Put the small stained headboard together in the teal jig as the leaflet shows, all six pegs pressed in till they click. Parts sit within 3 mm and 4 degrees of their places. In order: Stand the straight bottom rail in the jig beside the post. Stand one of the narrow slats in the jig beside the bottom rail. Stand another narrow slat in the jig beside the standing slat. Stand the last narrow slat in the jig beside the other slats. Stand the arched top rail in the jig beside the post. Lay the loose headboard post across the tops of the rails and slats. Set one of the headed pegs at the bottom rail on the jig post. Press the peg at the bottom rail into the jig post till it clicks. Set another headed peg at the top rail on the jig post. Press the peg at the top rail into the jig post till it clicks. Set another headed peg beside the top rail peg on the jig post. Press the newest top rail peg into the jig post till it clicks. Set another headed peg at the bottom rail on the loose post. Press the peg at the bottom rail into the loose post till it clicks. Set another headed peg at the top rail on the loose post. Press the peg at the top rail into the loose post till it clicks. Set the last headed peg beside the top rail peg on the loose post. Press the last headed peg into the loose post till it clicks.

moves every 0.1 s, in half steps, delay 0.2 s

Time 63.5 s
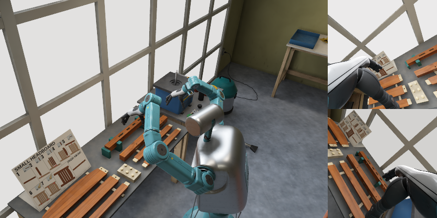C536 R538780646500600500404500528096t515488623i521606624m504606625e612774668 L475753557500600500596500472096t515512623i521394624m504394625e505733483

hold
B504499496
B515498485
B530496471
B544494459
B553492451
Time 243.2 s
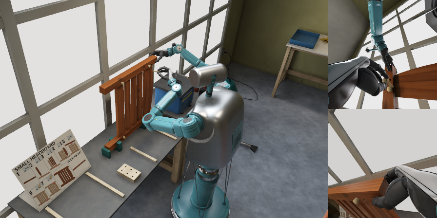C536 R495733721449534421416500554038t515518625i522571626m505572625e600754725 L509738692415504553457552426001t509460621i524443625m503445624e496773596

L495490515t510486495i498520492m501503499e490466500
L493498506t507490497i497517493m500499500e491478496
L496500501500500500500t507495499i493513495m500495503e493482497
L498500500t506498500i495509497m500494503e493486497
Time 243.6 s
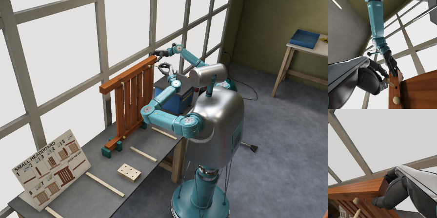C536 R495733721449534421416500554038t515518625i522571626m505572625e600754725 L509735697417501555453550428001t512462623i526442626m504449623e494764597

Lt505498499i497507497m500495502
Lt502496499i499506498
Rt503538487m500484495 Lm500501499
Lt501491497i500508497m500502498
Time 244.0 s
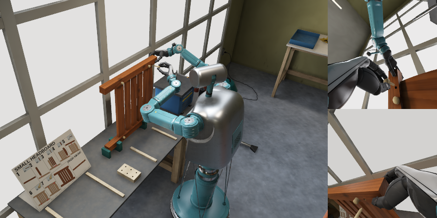C536 R495733721449534421416500554038t515518625i522571626m505572625e600754725 L508735697417501555453550428010t516467624i521442626m504443625e493762597

L498500500t502484495i499512496m500504498
L492498502500498502500t502481493i499514494m500504498
L487496505503494505500t503477491i499518492m500505498
L483496508i499519492
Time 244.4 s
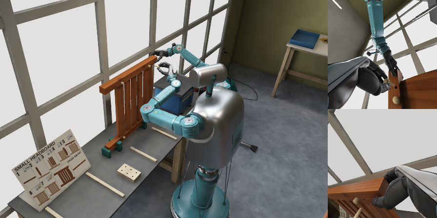C536 R495733721449534421416500554038t516518625i522571626m505572625e600754725 L508735697416501555453550427008t516467624i521441626m504446623e493762597

L484500510t503477491i498521491
L484500510
L486500509t504478492i498520492m501501500
L488500509t504482494i500518494m501499501
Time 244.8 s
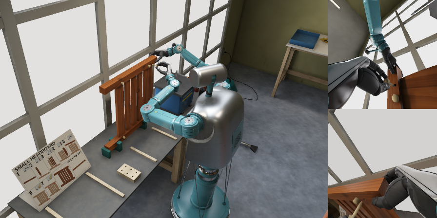C536 R495733721449534421416500554038t516518625i522571626m505572625e600754725 L504734699415498553453550427007t514466624i520440626m504448623e493762597

L488500509t503487496i501515495m500497502
Lt502486495m500498501
Lt501486496i499516494
L492500502t502486496m500501500
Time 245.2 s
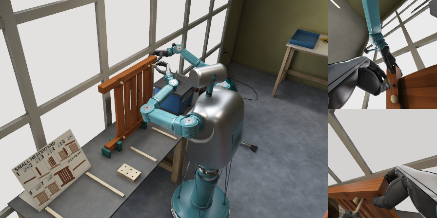C536 R495734721449534421416500554038t517519625i522572626m505572626e600754725 L503734700415498553453550427008t516465624i522439627m504447624e493762597

Li498519493
Lt503485495i499517493
Lt503486496i499516494
Lm500499500
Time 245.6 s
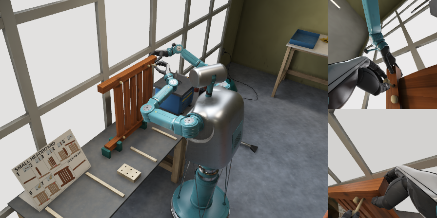C536 R495734721449534421416500555038t517519625i522572626m505572626e600754725 L503734700415498553453550427007t515466624i521440626m504447624e493762597

L496502499t503487496
L501502496
L508502492
L514500489t503485495i500517494
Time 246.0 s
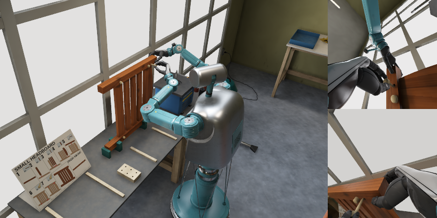C536 R495734721449534421416500554038t517518625i522572626m505572625e600754725 L503734700415498553453550427008t515466624i521440626m504447624e493762597

L518500488
L518500488i499518493m500501500
L514502491
L511502494i497516494e500494500
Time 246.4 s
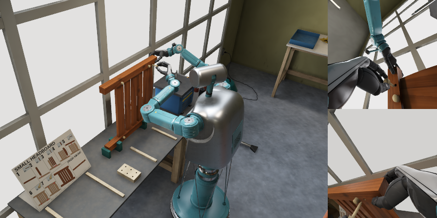C536 R495733721449534421416500554038t516518624i522572626m505572626e600754725 L506734697415498553453550427008t515466624i523440626m504446624e494763597

L507500496t503486496i498516494
hold
Lt503487496i499515494
L500500500m500499500
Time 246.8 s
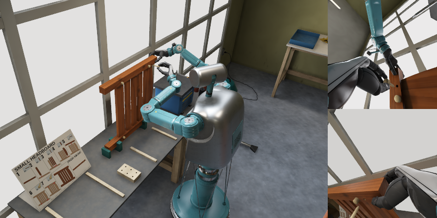C536 R495733721449534421416500554038t516518624i522572626m505572626e600754725 L508734696415498553453550427008t515466624i521440626m504447624e494762597

Lt503488497i499514495
hold
Lt504486496i499516494m500501500
Lt504486496
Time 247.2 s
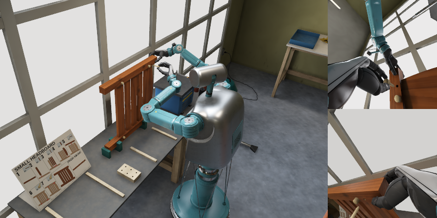C536 R495733721449534421416500554038t516518624i522572626m505572626e600754725 L508734696415498553453550427009t515467625i522441626m504446624e494762597

L493502506500506500500t504487496i499514495m500501500
L488504511498510498500
L484504512t503488497i499513496m500499500
L484500510t503489497i498512496
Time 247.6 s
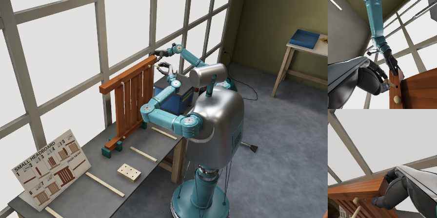C536 R495733721449534421416500554038t516518624i522572626m505572626e600754725 L507735697417499556451550429009t515467625i522441626m504446624e493762596

L484500510t503490497m500500499
L486500509t503491498i498511496
L486500509
L488500509t502489497
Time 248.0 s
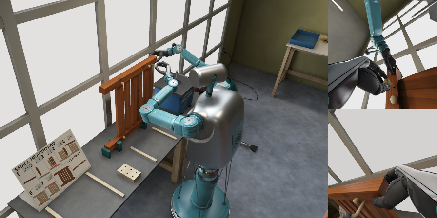C536 R495733721449534421416500554038t516518624i522572626m505572626e600754725 L504735700418499557451550429010t515468625i521441626m504446624e492762595

L489500506500500500500t502487496i499512496
L495500503t502486496
Lt503486496i500512495m500501500
Li500513495
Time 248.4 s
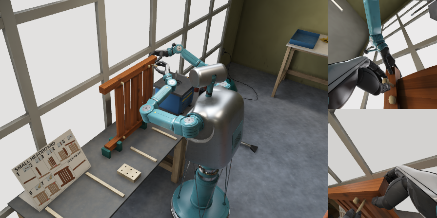C536 R495733721449534421416500554038t516518624i522572626m505572626e600754725 L503735701418499557450550429009t515468625i521441626m504446623e492762595

hold
Lt503486496
hold
L495502503
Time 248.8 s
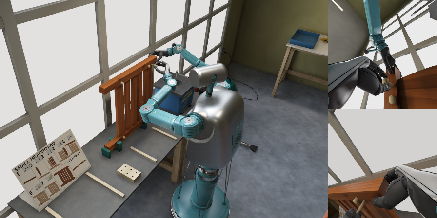C536 R495733721449534421416500554038t516518624i522572626m505572626e600754725 L503735701418499557450550429009t515468625i522441626m504447623e492762595

L489500506
L484500510
L480500511
L484502510t502486496i499510497
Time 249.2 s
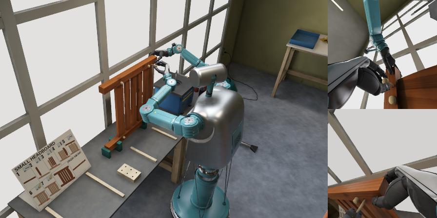C536 R495733721449534421416500554038t516518624i522572626m505572626e600754725 L501735701418499557450550429007t514466624i522442626m504447623e492762595

L490500508t499504502i500494502m500496502
L491500506
hold
hold
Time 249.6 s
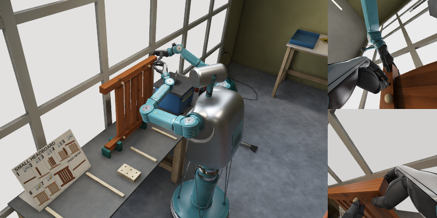C536 R495733721449534421416500554038t516518624i522572626m505572626e600754725 L498735703418499557450550429002t515462624i521445625m504444625e492762596

L500500500
hold
hold
hold
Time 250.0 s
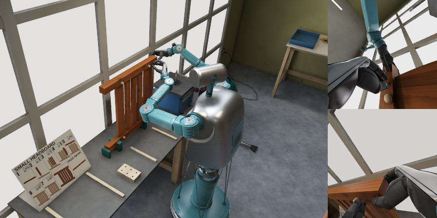C536 R495733721449534421416500554038t516518624i522572626m505572626e600754725 L498735703418499557450550429005t515463625i521443625m504443625e492762596

hold
hold
L502500500t500505500i500495500m500495500
Lt500510500i500490500m500490500
L505500497
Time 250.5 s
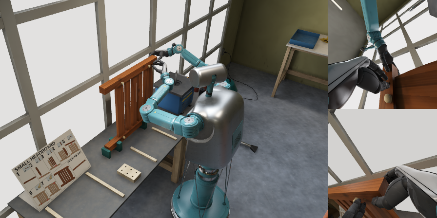C536 R495733721449534421416500554038t516518624i522572626m505572626e600754725 L498735703418499557450550429007t515464625i521443625m504442625e492762596

L509500494
L512502491
L512502491
L514502489e498496498
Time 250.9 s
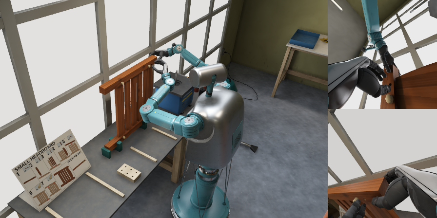C536 R495733721449534421416500554038t516518624i522572626m505572626e600754725 L500735702418499557450550429024t515473625i521434625m504433625e492762596

L516500488
L514502491
Rt504538487i498475492m500483494 L513504495
hold
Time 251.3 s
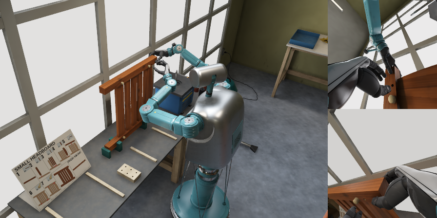C536 R495733721449534421416500554038t516518624i522572626m505572626e600754725 L503735700418499557450550429025t515473625i521434625m504433625e492762595

hold
hold
L512500491
L526502480
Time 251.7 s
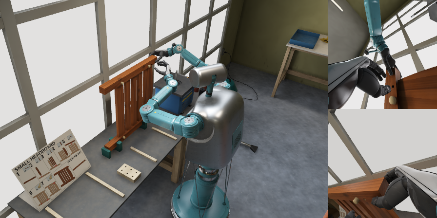C536 R495733721449534421416500554038t516518624i521572626m505572626e600754725 L504735700418499557450550429025t515473625i521434625m504433625e492762595

L541506471
L550510467
L552520468e507514505
L545526472e507516505
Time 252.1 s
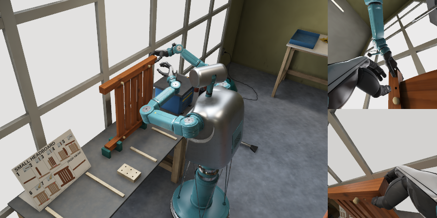C536 R495733721449534421416500554038t517518624i521572626m505572626e600754725 L512736694418499557450550429025t515473625i521434625m504433625e493764596

L533526481e507516503
L522520487
L511510494
hold
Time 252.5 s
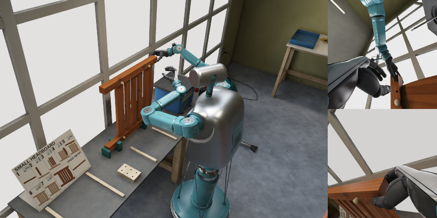C536 R495733721449534421416500554038t517518624i521572626m505572626e600754725 L519741690418499557450550429025t515473625i521434625m504433625e495767596

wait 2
Lt500502500i500498501m500501500
Rt502538487 Lt500510502i499488503m501508494
Lt500523502i497475502m501519478
Lt500531500i495470499m502520462
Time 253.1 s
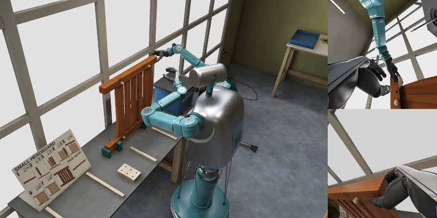C536 R495733721449534421416500554038t517518624i521572626m505572626e600754725 L520742689418499557450550429026t515474625i521432626m504434625e495768596

Lt500529497i495474496m502514462
Lm501505475
Lm500502490
Lm500500495
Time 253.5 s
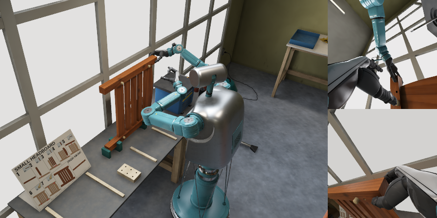C536 R495733721449534421416500554038t516518624i521572626m505572626e600754725 L520742689418499557450550429064t515507625i516398625m506456583e495768596

Lm500499496
hold
hold
hold
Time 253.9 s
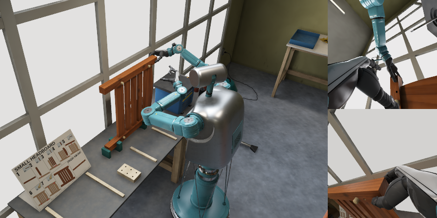C536 R495733721449534421416500554038t516518624i521572626m505572626e600754725 L520742689418499557450550429071t515512623i515395624m506456575e495768596

hold
L502514500497502495500t500494501i500506501
L504530499491502488500t500489501i500512501
L505550497485504479500t500485501i500516501
L507560496482506473500t500487500i500514500
L509570494479506468500t500488500i500513500e505526493
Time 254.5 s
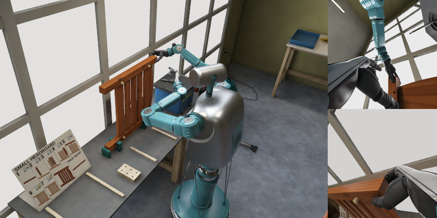C536 R495733721449534421416500554038t516518624i521572626m505572626e600754725 L520746689419506558453550427058t515504624i515404625m506456574e495771596

L507572496477504468500t500487500i500513500
L507574496477506468500t500487500i500513500
L507574496478506466500t500489500i500511500
L507574496478506466500t500491500i500504500
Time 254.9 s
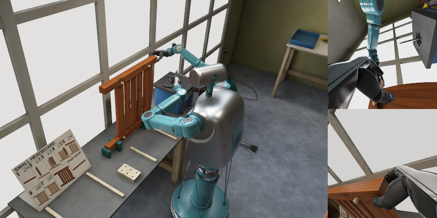C536 R495733721449534421416500554038t516518624i521572626m505572626e600754725 L522762688425533558461548422034t515487624i515422625m506456574e497777594

L505574497477506468500t500497500e503524487
L505574497477506468500t501494499i501509499m500500499e501520485
L505574497479506468500t500499500i499502500m500501500e503522485
L505574497479506468500t500494499i500505499m500500499e503524485
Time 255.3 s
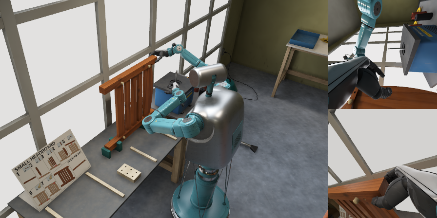C536 R495733721449534421416500554038t516518624i521572626m505572626e600754725 L524779687439558553468543416021t515478624i515428625m506456574e497783591

L505576497477506468500t501481495i502516495m500500498e503522485
L506576499477506468500t500500501i500498500m500500501e505520485
L506576499478506466500i499494502m500500501e505518487
L506576499478506466500t499510502
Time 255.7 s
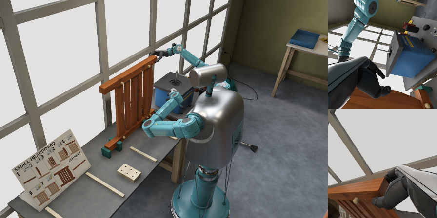C536 R495733721449534421416500554038t516518624i521572626m505572626e600754725 L526795686457579544473536410002t516466622i517441623m506457573e498787588

L504578499479506468500
L504578499477506468500
L503578497477506468500t500501500
L506576499479506468500
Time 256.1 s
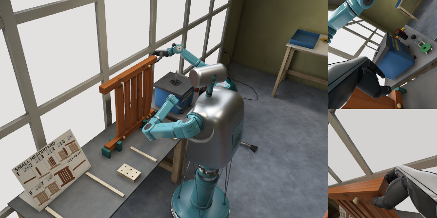C536 R495733721449534421416500554038t516518624i521572626m505572626e600754725 L529812686479592532477527406016t515475624i515431626m506457574e499791586

L506578499479506468500
Rt501538487m500483493 L506578499479506468500
L504580499478506466500
L504580499478506466500
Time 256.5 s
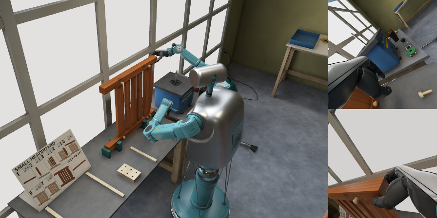C536 R495733721449534421416500554038t516518624i521572626m505572626e600754725 L531829685503599516478517404017t515476624i515431626m506457574e502794586

L506580499477506468500e520500526
L506576499479506470500e520490535
L502568502482504473500e525488540
L502552500485502479500e528490537
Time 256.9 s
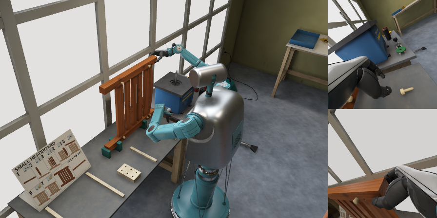C536 R495733721449534421416500554038t516518624i521571626m505571625e600754725 L533846683526596499477506403017t515476624i515431626m506457574e506794591

L502536500489502486500e524494527
L500518500e514498515
L500508500e505500505
hold
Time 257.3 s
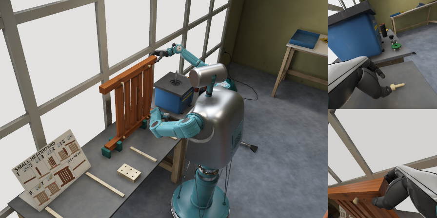C536 R495733721449534421416500554038t516518624i521571626m505571625e600754725 L534855683539591490475500403017t515476624i515431626m506457574e511793597

hold
hold
hold
hold
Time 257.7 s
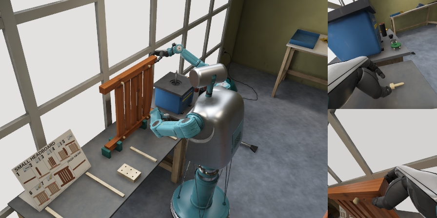C536 R495733721449534421416500554038t516518624i521571626m505571625e600754725 L534856683539591490475500403017t515476624i515431626m506457574e511793597

hold
L503518497500500498500
L509534496e514504507
L511538496e516504509
L508530498502502502500e516504507
L508526498
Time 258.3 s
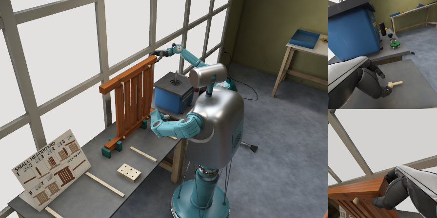C536 R495733721449534421416500554038t516518624i521571626m505571625e600754725 L535860683540591489475500403017t515476624i515431626m506457574e514793598

L508520498500500500500
L504512499
hold
hold
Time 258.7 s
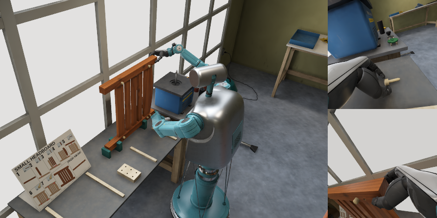C536 R495733721449534421416500554038t516518624i521571626m505571625e600754725 L537865682540591490474500403017t515476624i515431626m506457574e517795599

L500500500
hold
Lt500495500i500506500
hold
Lt500495500i500506500
Lt500496500i500505500
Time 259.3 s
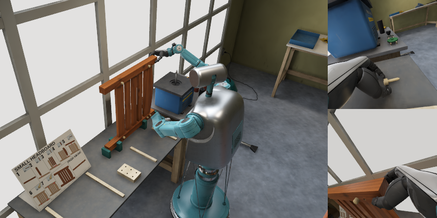C536 R495733721449534421416500554038t516518624i521571626m505571625e600754725 L537865682540591490474500403014t515474624i515434626m506457574e517795599

Lt500496500
Lt500496500
Lt501489497i502513496m500500499
Lt502479492i504524490m500500497
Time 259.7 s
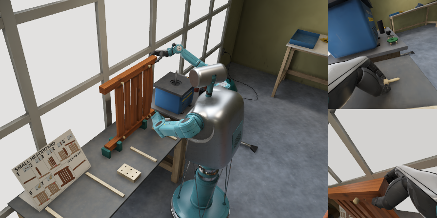C536 R495733721449534421416500554038t516518624i521571626m505571625e600754725 L537865682540591490474500403007t515469625i515439626m506457574e517795599

L500498500t502481493i504522491
L498490500t502486495i503516494m500500497
L496482501t501487496i502513495m500500497
L492474502t501488496m500500497
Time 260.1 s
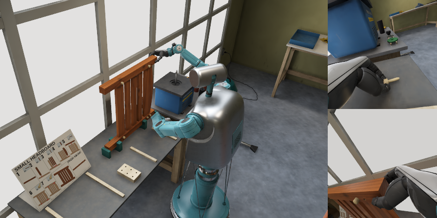C536 R495733721449534421416500554038t516518624i521571626m505571625e600754725 L537865682540591490474500403004t515468624i516441625m506456571e516795599

L488466503i502512496m500500497
L485456505m500500497
L483450506t502484495i503514495m500500497e465472497
L484446503m500500497e462466496
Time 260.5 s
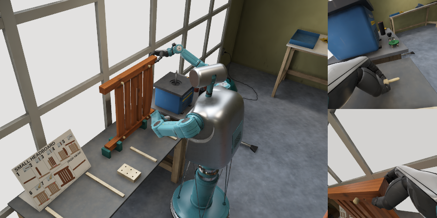C536 R495733721449534421416500554038t516518624i521571626m505571625e600754725 L535859683540591490474500403005t515469624i516442625m506456568e511792597

L488456503t502483495i502516494m500500497e472474496
L496478501t502484495
Li502515494m500499498
hold
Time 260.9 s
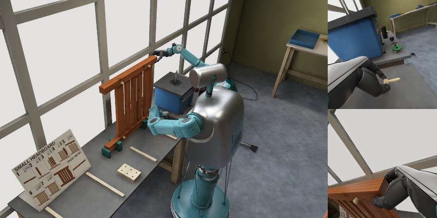C536 R495733721449534421416500554038t516518624i521571626m505571625e600754725 L532849683539591490474500403005t515469624i516441625m506456564e506787597

hold
hold
hold
hold
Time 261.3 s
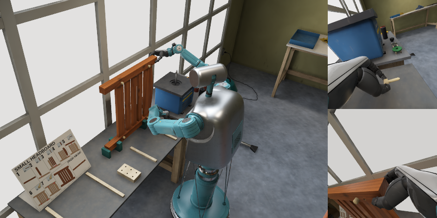C536 R495733721449534421416500554038t516518624i521571626m505571625e600754725 L532849683540591490474500403005t515469624i517442625m506455563e506787597

L498480498t502483494i501516494
L492458492498498502500
L477446468496492511500
L463450443494484518500
